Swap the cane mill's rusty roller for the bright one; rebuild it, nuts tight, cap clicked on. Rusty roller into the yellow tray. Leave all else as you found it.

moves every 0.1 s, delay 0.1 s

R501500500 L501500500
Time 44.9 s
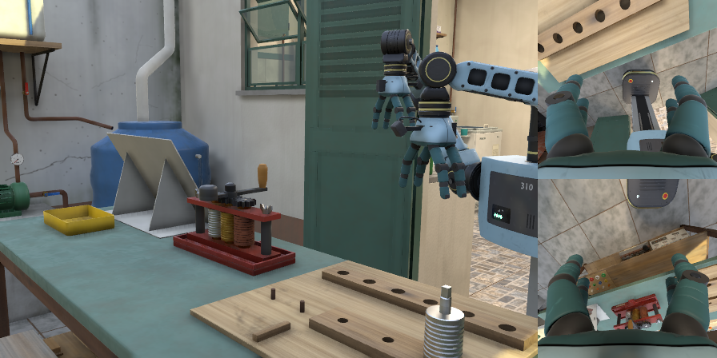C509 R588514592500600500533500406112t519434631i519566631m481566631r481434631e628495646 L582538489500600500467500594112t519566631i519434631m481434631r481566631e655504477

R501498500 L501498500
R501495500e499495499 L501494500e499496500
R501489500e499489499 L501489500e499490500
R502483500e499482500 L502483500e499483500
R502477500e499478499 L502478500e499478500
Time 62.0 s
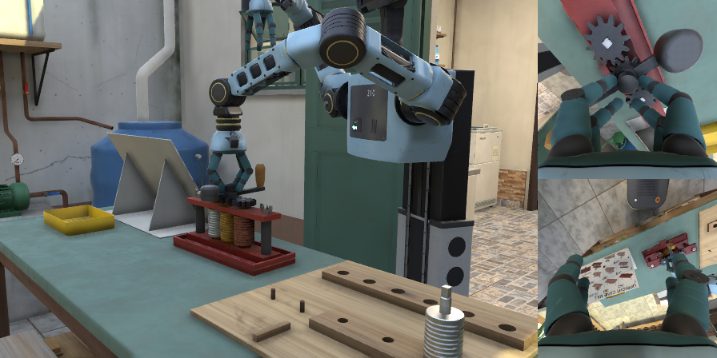C509 R496457616500600500531500405112t519434631i519566631m481566631r481434631e538438669 L479548544500600500403500477026t518521631i519479631m481487631r481513631e541466506

Lm500505500r500495500
Lm500505500r500495500
Lt500495498i500509497m500509496r500492496
Lm500507496r500493496
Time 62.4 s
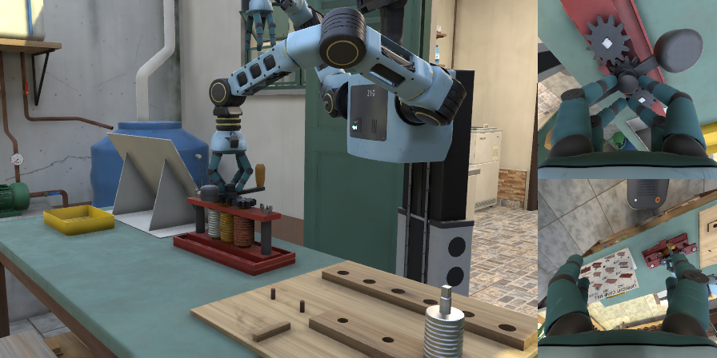C509 R496457616500600500531500405112t519434631i519566631m481566631r481434631e538438669 L479548544500600500403500477026t518521631i519479631m481493631r481508631e541466506

Lt500495499i500509498m500507496r500493496
Lt500495499i500509497m500508496r500492496
Lt500494499i500510497m500509496r500491496
Lt500493498i500511496m500510495r500490495
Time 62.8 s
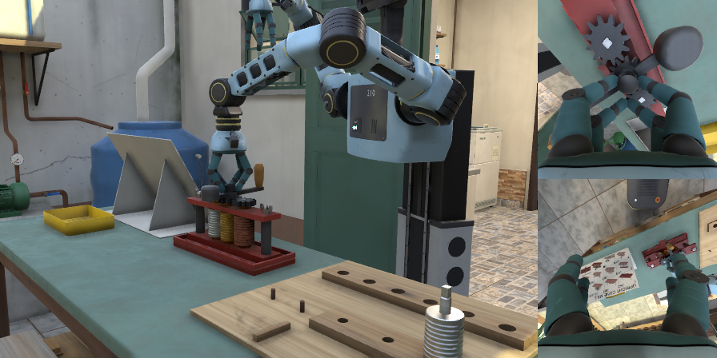C509 R496457616500600500531500405112t519434631i519566631m481566631r481434631e538438669 L479548544500600500403500477023t518520630i519481630m481494630r481506630e541466506

Lt500492498i500512496m500511495r500489495
L502498500t500491498i500514496m500513494r500487494
L502496500t500491497i500515495m500514493r500486493
L502495500t500490496i500517494m500515492r500485492
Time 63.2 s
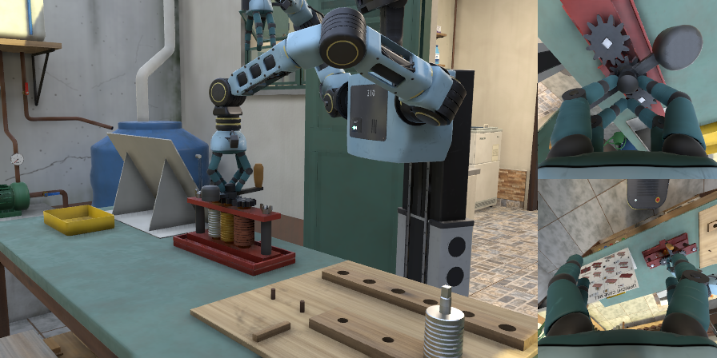C509 R496457616500600500531500405112t519434631i519566631m481566631r481434631e538438669 L479548544500600500403500477021t518519630i519482630m481494630r481506630e541466506

L501495499t500488496i500518493m500516491r500483491
L501495500i500519493m500518491r500482491
L502494500t500487495i500521491m500519490r500481490
L502493500t500487495i500522490m500520489r500480489
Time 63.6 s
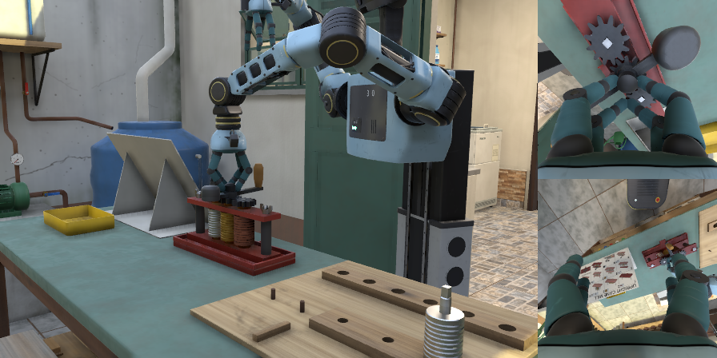C509 R496457616500600500531500405112t519434631i519566631m481566631r481434631e538438669 L479547544500600500403500477021t518518630i519482631m481495630r481505630e541466506

L502493500t500485495i500524490m500521488r500479488
L502493500t500485494i500525489m500522487r500478487
L502493500t500484494i500526488m500523486r500477486
L502494500499500500500t500483493i500527486m500524485r500476485
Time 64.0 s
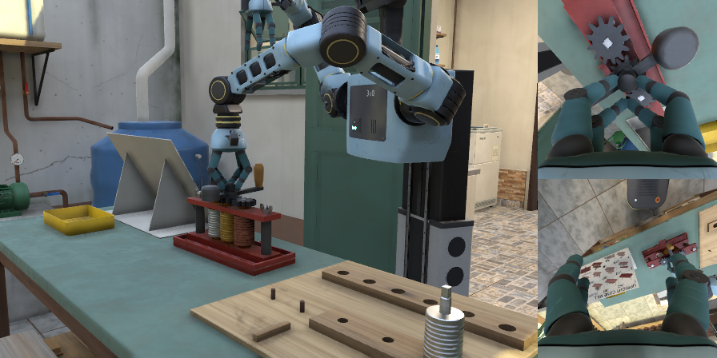C509 R496457616500600500531500405112t519434631i519566631m481566631r481434631e538438669 L479546544500600501403500477020t518518630i519482631m481495630r481505630e542466506

L501497500i500528486m500525484r500475484
Lt500484493i500526487m500524485r500476485
L501498499
L502497499
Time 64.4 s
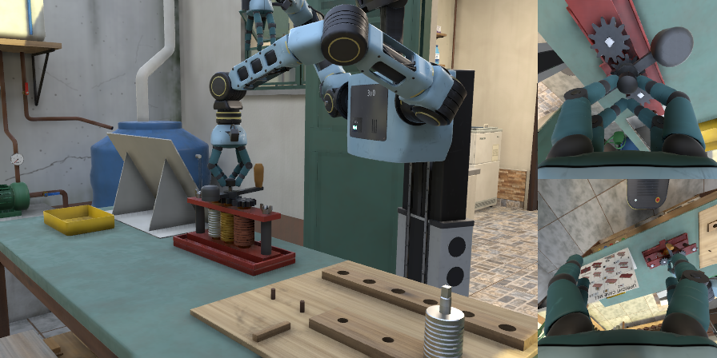C509 R496457616500600500531500405112t519434631i519566631m481566631r481434631e538438669 L479544544500600500403500477019t518518630i519483631m481495630r481505630e542465506

L502496500
L502496500
L501496500
L501495499
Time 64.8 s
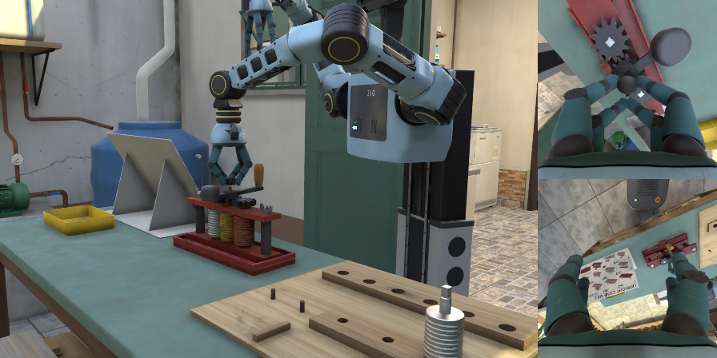C509 R496457616500600500531500405112t519434631i519566631m481566631r481434631e538438669 L479543544500600500403500477019t518518630i519482631m481495630r481505630e542465506

L501493499
L501490500
L502489500
L502491500
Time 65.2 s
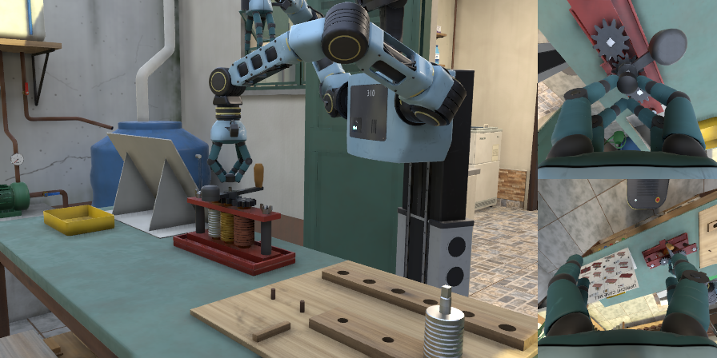C509 R496457616500600500531500405112t519434631i519566631m481566631r481434631e538438669 L479541544500600500403500477019t518518630i519482631m481495630r481505630e543464506

hold
hold
hold
L509493496500502500500t500486494i500524488m500522487r500478487
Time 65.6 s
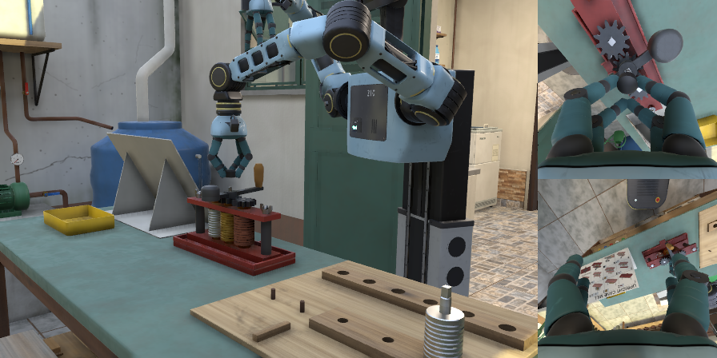C509 R496457616500600500531500405112t519434631i519566631m481566631r481434631e538438669 L479539544500600500403500477019t518518630i519482631m481495630r481505630e543463506

L520488492500504500500t500489496i500520491m500518490r500482490
L537493486500507500500t500490497i500518493m500516492r500484492
L551506483500510500500t500490497i500517493
L558521484500513500500t500489496i500519492m500517491r500483491e529490469
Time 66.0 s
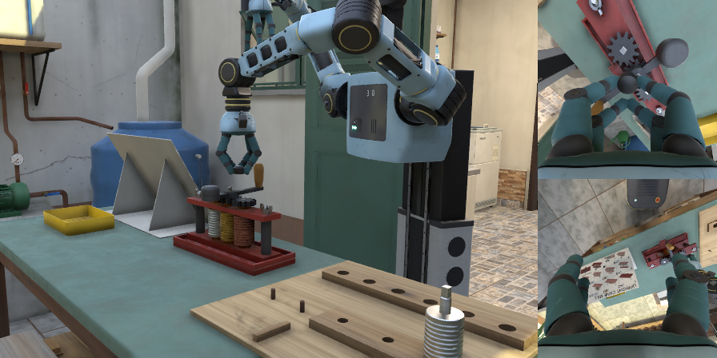C509 R496457616500600500531500405112t519434631i519566631m481566631r481434631e538438669 L487537541500600500402500482020t518518630i519483631m481495630r481505630e547460502

L559531489500515499500t500487496m500519490r500481490e524500470
L556539497500516499500t500486495i500521491m500520489r500480489e514510474
L550545505500517499500i500523490m500521488r500479488
L542551514500517499500t500485494i500524488m500523486r500477486
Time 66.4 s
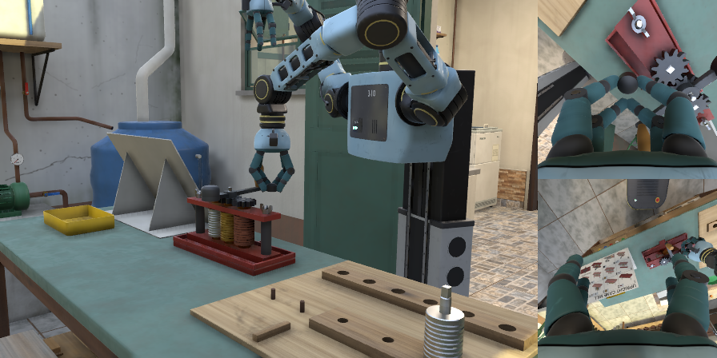C509 R496457616500600500531500405112t519434631i519566631m481566631r481434631e538438669 L507548538499600500400499500020t518518630i519483631m481495630r481505630e556459491

L534554521500517499500i500524489m500522487r500478487e479521505
L525555528500516499500i500523489e469530512
L516555531500514500500
L508552526501510500500
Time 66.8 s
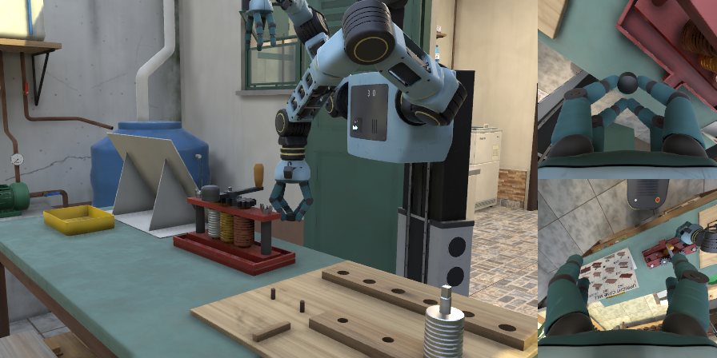C509 R496457616500600500531500405112t519434631i519566631m481566631r481434631e538438669 L518568545500600499402500521019t518518630i519483631m481495630r481505630e550466491

L503546518501507500500t500486495m500521488r500479488e475533517
L502536509e485533504
L501527504e492531496
L501515500e497520495
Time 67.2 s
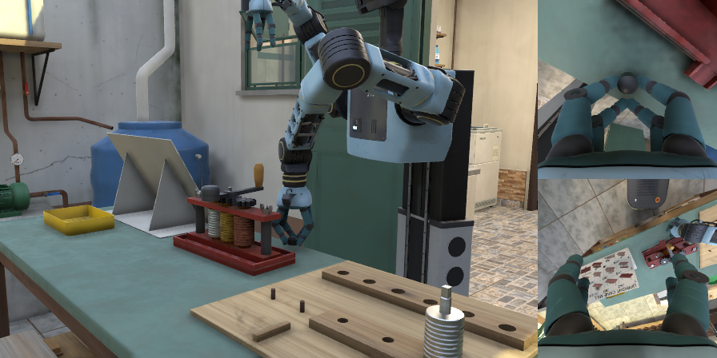C509 R496457616500600500531500405112t519434631i519566631m481566631r481434631e538438669 L519583551501600500404501529019t518518630i519483631m481495630r481505630e541477497

Le499510497
Lt500491498i500515494m500515493r500486493
Lt500489497i500517493m500517491r500484491
Lt500488496i500520492m500519490r500481490
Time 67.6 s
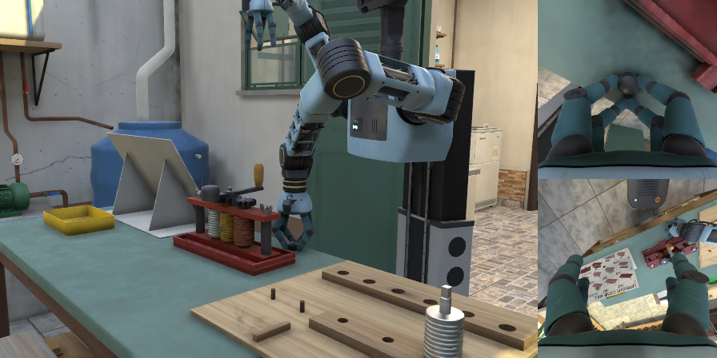C509 R496457616500600500531500405112t519434631i519566631m481566631r481434631e538438669 L519586551500600500404500529020t518518631i519483631m481495630r481505630e540482496

Lt500490497i500516494m500515492r500485492
Lt500497499i500506498m500505498r500495498
L500500499t500501500i500499500m500499500r500501500
Lt500503500i500497500m500497500r500503500
Lt500505500i500495500m500495500r500505500
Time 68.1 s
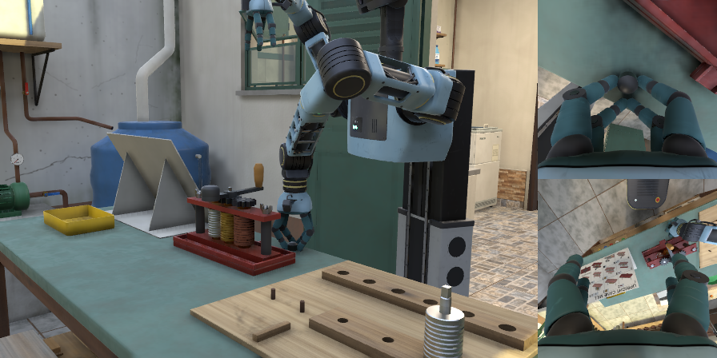C509 R496457616500600500531500405112t519434631i519566631m481566631r481434631e537438669 L519586551500600500404500529023t518520631i519481631m481494631r481507631e540482496

Lt500515500i500486500m500479500r500521500
Lt500516500i500484500m500477500r500523500
Lt500515500i500485500m500477500r500523500
L501499499t500505500i500497500m500483499r500517499
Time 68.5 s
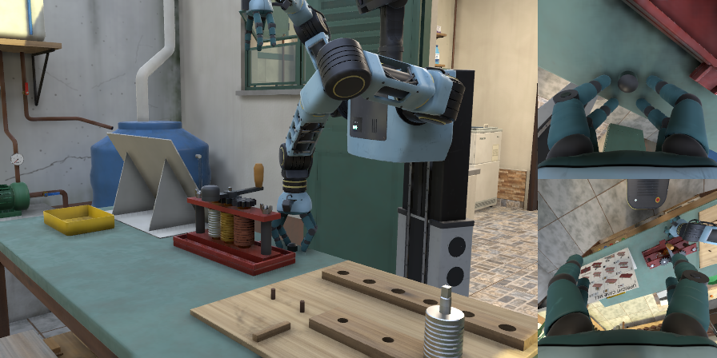C509 R496457616500600500531500405112t519434631i519566631m481566631r481434631e538438669 L519586551500600500404500529051t518534631i519468631m481476631r481524631e540482496

L501490500t500495500i500504500m500489499r500511499
L501478499t500491500i500506500m500499500r500503500
L502462495499503501500m500506501r500495501
L502452490499507501500r500493501
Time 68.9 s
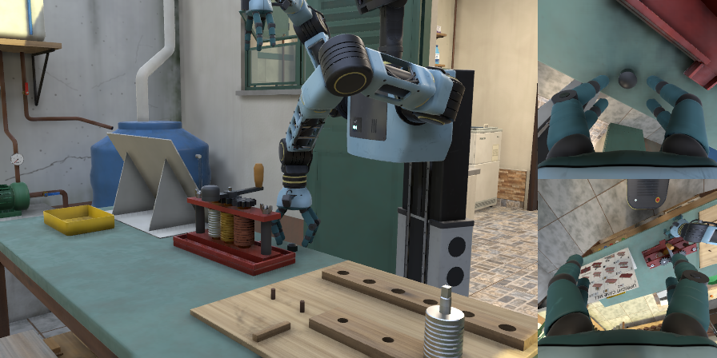C509 R496457616500600500531500405112t519434631i519566631m481566631r481434631e538438669 L519581551500600500404500529046t518531631i519469631m481465630r481536630e541481495

L501447482499511500500
L498447474499513500500
L490449470499515500500m500501500
L481453470498517500500m500501500
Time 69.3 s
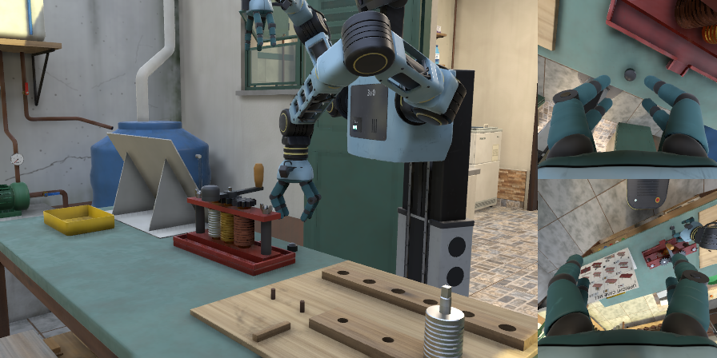C509 R496457616500600500531500405112t519434631i519566631m481566631r481434631e538438669 L518563544499600499409499541043t518529631i519470631m481470631r481530631e550471488

L469458476498517500500
L458463485498517500500
L451469496498517501500e487496515
L448475504498516501500
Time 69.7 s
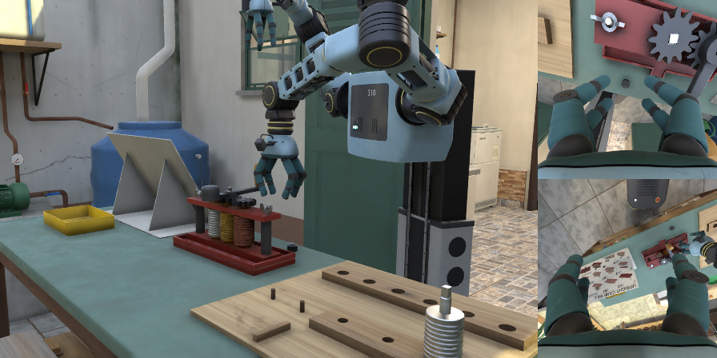C509 R496457616500600500531500405112t519434631i519566631m481566631r481434631e538438669 L507548537498600497419500559043t518529631i519470631m481471631r481529631e556468483

L451480511499513501500
L456485514499510501500
L465489513499507502500
L474492511500505502500
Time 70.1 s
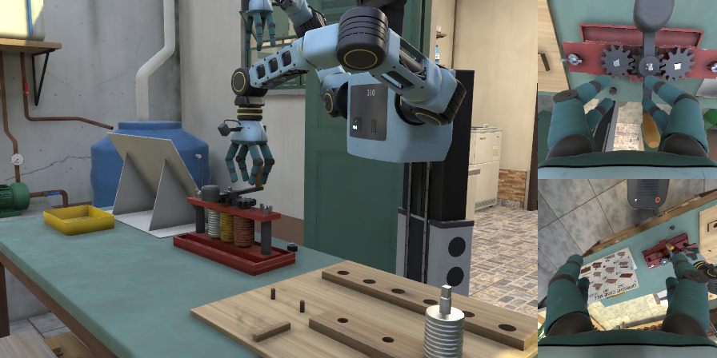C509 R496457616500600500531500405112t519434631i519566631m481566631r481434631e538438669 L489542540498600496429501571043t518529631i519470631m481471631r481529631e548469492

L485496507
hold
hold
hold
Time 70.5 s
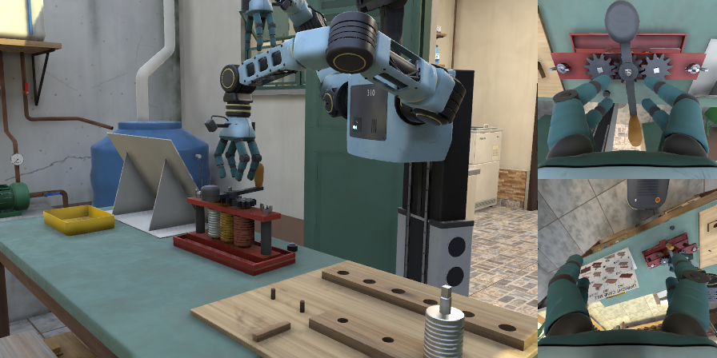C509 R496457616500600500531500405112t519434631i519566631m481566631r481434631e538438669 L484540543497600497432500573043t518529631i519470631m481471631r481529631e544470497

hold
L501506500499497501500
L500512501499493501500
L499517502500490500500
